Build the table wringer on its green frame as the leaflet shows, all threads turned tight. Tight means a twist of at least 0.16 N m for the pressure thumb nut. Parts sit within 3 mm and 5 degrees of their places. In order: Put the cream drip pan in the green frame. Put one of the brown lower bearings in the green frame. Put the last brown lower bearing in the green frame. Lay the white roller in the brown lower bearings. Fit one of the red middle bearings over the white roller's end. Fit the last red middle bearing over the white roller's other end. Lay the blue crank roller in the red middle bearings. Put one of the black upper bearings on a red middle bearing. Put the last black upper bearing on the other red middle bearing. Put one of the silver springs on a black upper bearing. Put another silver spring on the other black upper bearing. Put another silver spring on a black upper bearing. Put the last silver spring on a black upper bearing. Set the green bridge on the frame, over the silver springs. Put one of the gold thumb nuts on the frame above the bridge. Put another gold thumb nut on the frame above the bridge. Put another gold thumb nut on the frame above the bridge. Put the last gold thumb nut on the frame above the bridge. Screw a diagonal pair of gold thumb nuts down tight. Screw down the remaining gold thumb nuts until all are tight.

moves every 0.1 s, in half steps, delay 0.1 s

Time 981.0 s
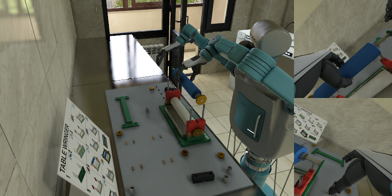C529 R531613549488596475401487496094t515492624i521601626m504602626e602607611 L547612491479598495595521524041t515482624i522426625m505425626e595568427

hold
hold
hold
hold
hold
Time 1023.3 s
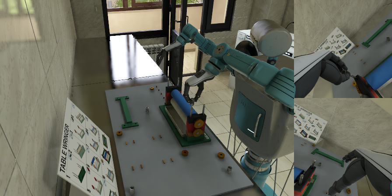C529 R531613549488596475401487497095t515492624i521602625m504602625e602607611 L549615451497600497597504524009t515466624i521442625m504442625e602571390

L500512500
L500512500
L500512500
L500512500
L500512500
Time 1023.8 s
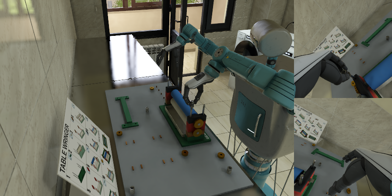C529 R531613549488596475401487497095t515492624i521602625m504602625e602607611 L549618451497600497597504524009t515466624i521442625m504442625e601572390

L500512500
L500512500
L500510500
L500510500
L500512500
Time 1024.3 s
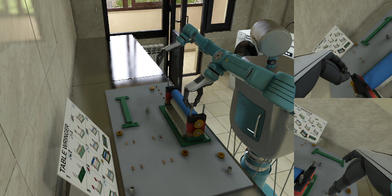C529 R531613549488596475401487497095t515492624i521602625m504602625e602607611 L549621451497600497597504524009t515466624i521442625m504442625e600573389

L500512500
L500512500e500498502
L500512500
L502512502
L500512502
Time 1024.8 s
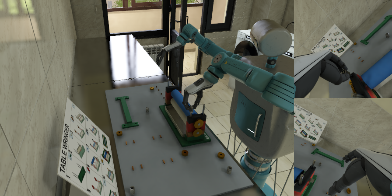C529 R531613549488596475401487497095t515492624i521602625m504602625e602606611 L549624451497600497597504524009t515466623i521442625m504442625e600574389

L500512500
L500512500
L500512500
L500512502
L500512502
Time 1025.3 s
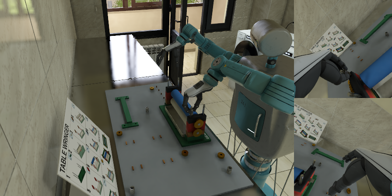C529 R531613549488596475401487497095t515492624i521602625m504602625e602606611 L549628451497600497597504524009t515466623i521442625m504442625e599575389

L500512500
L502512500
L502510500
L500506500
hold
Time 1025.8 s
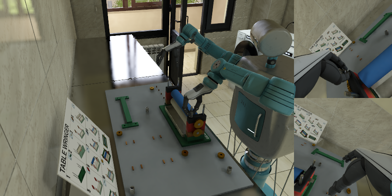C529 R531613549488596475401487497095t515492624i521602625m504602625e602606611 L549630451497600497597504524009t515466623i521442625m504442625e598577389

hold
Lt501494499i500505499m500504499
Lt500498500i500502500m500501500
Lt500501500i500499500m500499500
hold
Lt500502499i500498499m500498499
Lt500502500i500497500m500497500
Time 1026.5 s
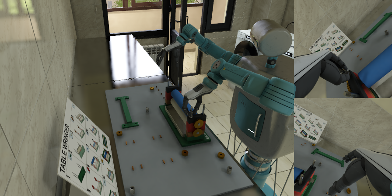C529 R531613549488596475401487497095t515492624i521602625m504602625e602606611 L549631451497600497597504524012t515468624i521440625m504440626e598577389

Lt500506500i500493500m500492500
Lt500507501i500492500m500492500
Lt501505501
hold
hold
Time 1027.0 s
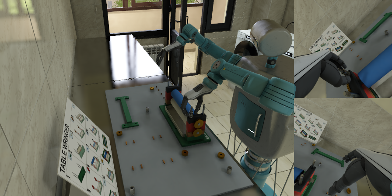C529 R531613549488596475401487497095t515492624i521602625m504602625e602606611 L549631451497600497597504524028t515475624i521432625m504431625e598577389

hold
R489514489t500503500m500497500 L500480502
R477528477500496500500t500508500i500494500m500492500 L502456502
R470536469504484498500t500512500i500490500m500488500 L502438502
R470536469506472498500t500511500i500490500m500488500 L502432500
R468536470506464498500t500511500i500491499m500488500 L504442492500498500500e520472501
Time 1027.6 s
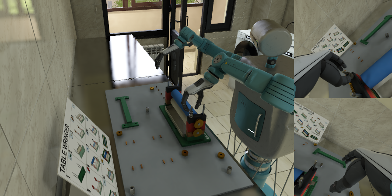C529 R527617545490597476401487491080t515500625i521595626m504594625e599606609 L549623452497600497597504524029t515475625i521431625m504431625e600574389

R468538470508462498500t500512500i500490500m500488500 L507456480502498502500
R468538468508462500500t500512500i500489500m500488500e469488484 L514476453504496504500e517494485
R468538466508462500500t500510500i500488500m500493500 L524490427506496504500e545510432
R470536465508464502500t500508500i500490500m500495500 L531502408508496506500
R470538465508464502500t500502500i500495500m500496500e461494476 L533508400508494506500
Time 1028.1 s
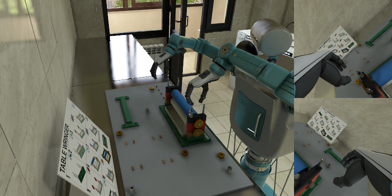C529 R519627537499598481410491458045t515517625i521579626m504576625e591604605 L552613443494600500596505527029t515475625i521431625m504431625e607571382

R468536468508462502500t500499500i500499500m500499500e459488474 L531510400506492506500
R468538470508462502500t501506499i500495499m500497499 L533514402506492506500
R468538470508464502500t500502500i500498500m500499500 L533516402506494504500
R470538467508462504500t500505499i500496499m500498499 L533514400506494504500
R472538467508462504500t500499500i500501500m500501500 L535514400506494506500
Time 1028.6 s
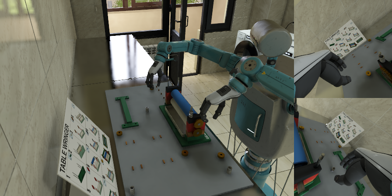C529 R511638528504599489429495429034t516523624i521571625m504572625e579603597 L560616416489599506594509533029t515475625i521431625m504431625e627582359

R472540469508462506500 L535514402506494506500
R472542469506462506500m500501501 L533516402506494506500
R475544471506464506500 L533516400506494506500
R477544475506466506500 L533518402506492506500
R483542481506470506500 L531520404506492506500
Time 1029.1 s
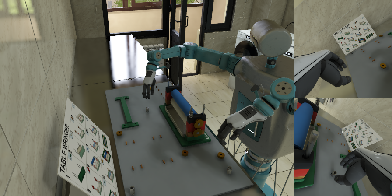C529 R504649520502600497458498409035t515522624i521572625m504573625e568606586 L569620390483598512592512538029t515475625i521431625m504431625e653599348

R487540489504480504500 L530528412506494506500
R494536494e491508488 L526536427506496506500
R498522498500498500500 L516538455
L507534480500498500500
L502520494
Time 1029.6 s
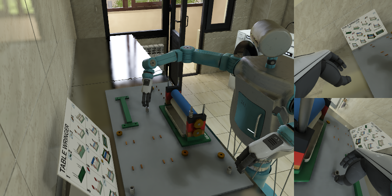C529 R501658517500600500473500404035t515522624i521572625m504573626e564609581 L576627370477596516589514543029t515475625i521431625m504431625e673611349

R500500500
L500500500
hold
hold
R500518500
R498536500
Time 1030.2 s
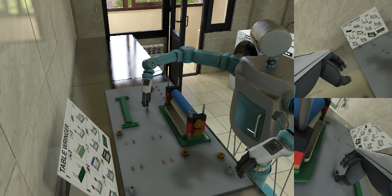C529 R501658517500600500473500404035t515522624i521572625m504573626e564609581 L576630369478596516589513544029t515475625i521431625m504431625e674611349

R498542500
R498536500
R500520500
hold
hold
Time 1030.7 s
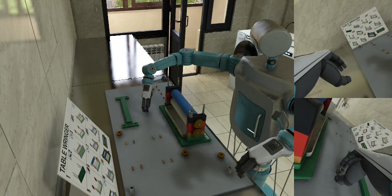C529 R500666517500600500473500404035t515522624i521572625m504573626e563613580 L576630369478596516589513544029t515475625i521431625m504431625e674611349

Rt500502500i500498500m500497500
Rt500508500i500493500m500491500
Rt500511500i500489500m500487500
Rt500511500i500489500m500488499
Rt500503500i500495500m500494499
Rt500503500i500495500m500497500
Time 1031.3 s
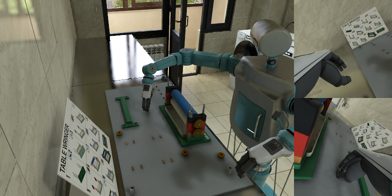C529 R500666517500600500473500404013t515532624i521561625m504560625e563613580 L576630369478596516589513544029t515475625i521431625m504431625e674611349

Rt500502499i500499499m500499500
Rt500507498i500497499m500498499
Rt501510497i500495498m500497498
hold
Rt500509497i500493498m500496499
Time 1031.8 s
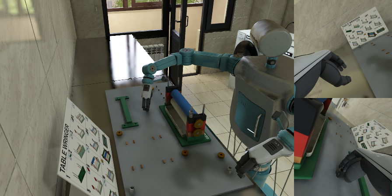C529 R500666517500600500473500404011t516534624i521560625m504559625e563613580 L576630369478596516589513544029t515475625i521431625m504431625e674611349

hold
hold
R502482500t500508498m500496498
R506460500
R514434503500510500500
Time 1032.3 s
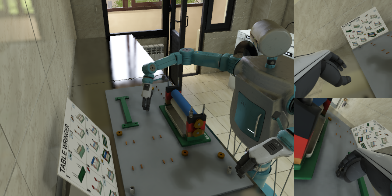C529 R501664517500600500473500404009t516534624i521559625m504558625e563613580 L576630369478596516589513544029t515475625i521431625m504431625e674611349

R524422509500520500500e524456531
R535414510500524500500e532456538
R543412512500526500500e534464538
R547412514500528500500e536466536
R549412514500528500500 Le502502500
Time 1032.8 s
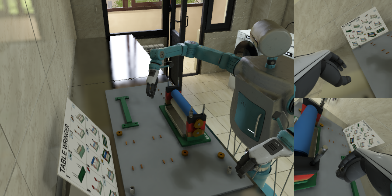C529 R509643520499600500455500411009t516534624i521558625m504558625e570603588 L576630369478596516589513544029t515475625i521431625m504431625e674611349

R551414513500526498500
R549418514500526498500
R549418514500526498500
R549424514500524498500e525470513
R543440512500518498500
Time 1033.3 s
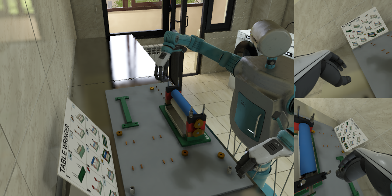C529 R522620523500600500434500424009t516534624i521558625m504558625e578597595 L576630369478596516589513544029t515475625i521431625m504431625e674612349

R532458508500512500500
R520482507500506500500
R512500503
R504506500
hold
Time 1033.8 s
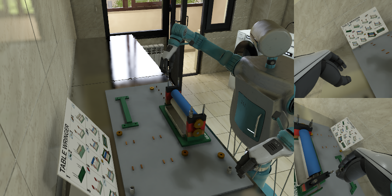C529 R529613525500600500429500430009t516534624i521558625m504558625e582593598 L576630369478596516589513544029t515475625i521431625m504431625e674611349

R500502500
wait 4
R502500498
R504502496500500502500
R508504492498500504500
R508504492498500504500
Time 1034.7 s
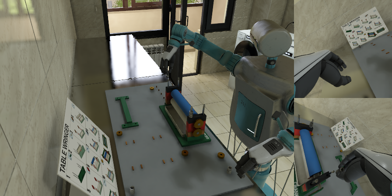C529 R529614525499600500429500430009t516534624i521558625m504558625e583594598 L576630369478596516589513544029t515475625i521431625m504431625e674611349

R508504494498500504500
R508506496498500504500
R504508496
R500510498
R500512500
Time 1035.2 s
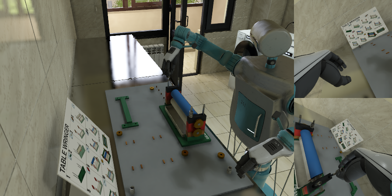C529 R531615523496600498429496430009t516534624i521558625m504558625e584595599 L576630369478596516589513544029t515475625i521431625m504431625e674611349

R500512500
R500512500
R500512500
R500512500
R500512500
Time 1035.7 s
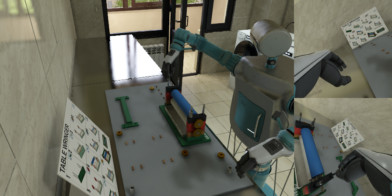C529 R531619523496600499429496430009t516534624i521558625m504558625e584596600 L576630369478596516589513544029t515475625i521431625m504431625e674611349

R500512500
R500512500
R500512500
R500510500
R500510500
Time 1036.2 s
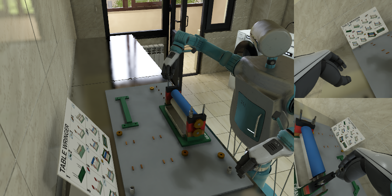C529 R531622523496600499429496430009t516534624i521558625m504558625e584597600 L576630369478596516589513544029t515475625i521431625m504431625e674611349

R500512500
R500512500t499508497i499495498m501496498
R500512500
R500512500
R500512500
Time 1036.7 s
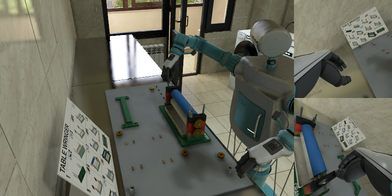C529 R531625523496600499429496430009t515534624i521558625m504558625e585599601 L576630369478596516589513544029t515475625i521431625m504431625e674611349

R500510500
R500510500
R502512502
R502512502
R500512500
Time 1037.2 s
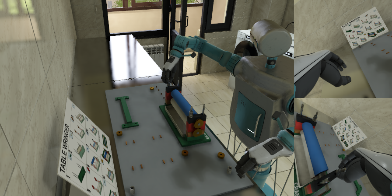C529 R531628523496600499429496430009t515534623i521558625m504559625e585600601 L576630369478596516589513544029t515475625i521431625m504431625e674611349

R500512500
R500510500
hold
hold
hold
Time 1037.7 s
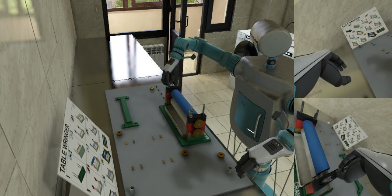C529 R531630523496600499429496430009t515534623i521559625m504559625e585601602 L576630369478596516589513544029t515475625i521431625m504431625e674611349

Rt500504499i500497499m500497499
Rt500501500i500499500m500499500
Rt500499500i500501500m500501500
Rt500499500i500502500m500502500
Rt500498500i500502500m500502500
Rt500497500i500503500m500503500
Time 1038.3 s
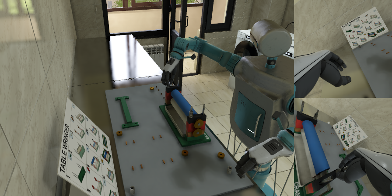C529 R531630523496600499429496430013t515532624i521561625m504561626e585601602 L576630369478596516589513544029t515475625i521431625m504431625e674611349

Rt500493500i500507500m500508499
Rt500495500
Rt500496500i500505500m500505500
Rt500498501
hold
hold
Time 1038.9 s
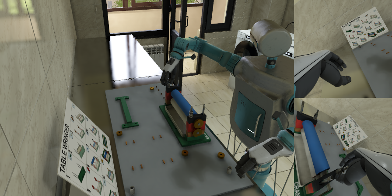C529 R531630523496600499429496430028t515525624i521568625m504569625e585601602 L576630369478596516589513544029t515475625i521431625m504431625e674611349

R502480500 L503512518t500504500i500496500m500497500
R502456500 L506522534500504500500
R502432500e495470490 L506522538498516498500
R502424502500502500500 L506520534496528496500
R500440508496512498500 L504520532496536494500
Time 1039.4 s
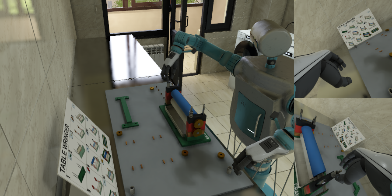C529 R531620523496600498429496430029t515525625i521568625m504569625e585597600 L577634375480597516592513537035t515478625i521428625m504428625e674612349

R499464516492522496500 L504520532496538492500
R499482528490528497500 L504520534494538494500
R500490534488532497500 L504520534494538496500
R500494538488534497500 L506520534494538496500
R500496540488534499500 L504520534492538496500
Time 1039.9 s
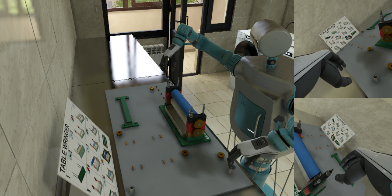C529 R531612529498600491415493448029t515525625i521568625m504569625e587596602 L579639384490598516600509502036t515479625i521427625m504428625e673611349

R500498542486534499500 L504520534492538496500
R500500542486536499500 L506520534492536496500
R500502540488536501500 L506522532492536496500
R500502540488534503500 L504522532492538498500
R500502538488532503500 L504524532492538498500
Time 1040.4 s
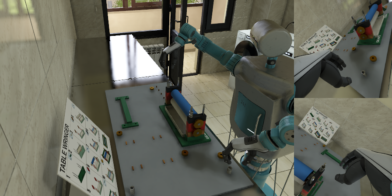C529 R531612539493598480403489479029t515525625i521568625m504569625e595601607 L580645393498599510595505468036t515479625i521427625m504428625e668610348

R502502534490528503500 L506524532492536498500
R502504534494516500500 L506526530492536500500
R500504532498506500500e512510505 L505526528494538500500e476490499
R499502522 L503526526494536500500
L503526520494530502500
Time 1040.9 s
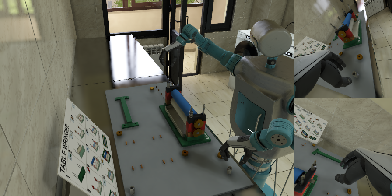C529 R531613548488596475401487497029t515525625i521568625m504569625e601606610 L582652401500600503578502437036t515479625i521427625m504428625e662609347

L503532516496518500500
R500500500500500500500 L503532510498508500500
R500500500 L500520504
L500508500
hold
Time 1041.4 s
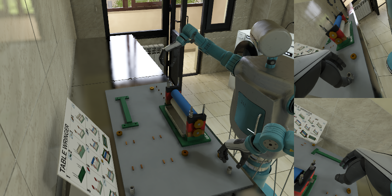C529 R531613549488596475401487497029t515525625i521568625m504569625e602607611 L582658403500600500570500428036t515479625i521427625m504428625e658609347

hold
hold
L500518500
L500534498
L500540498
L498534498498500500500
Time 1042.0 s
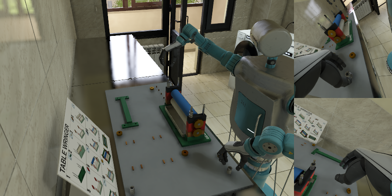C529 R531613549488596475401487497029t515525625i521568625m504569625e602607611 L582662403500600500570500428036t515479625i521427625m504428625e658609347

L498520500
L500508500
hold
Lt500496500i500502500m500503500
Lt500490500i500507500m500508500
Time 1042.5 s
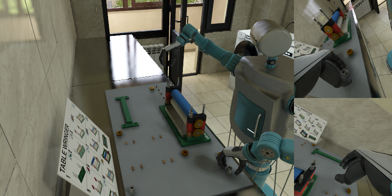C529 R531613549488596475401487497029t515525625i521568625m504569625e602607611 L582667403500600500570500428036t515479625i521427625m504428625e658610347

Lt500487500i500511500m500512500
Lt500489500i500511500m500511500
Lt500496500m500505500
Li500504500
Lt500496498i500501499m500501499
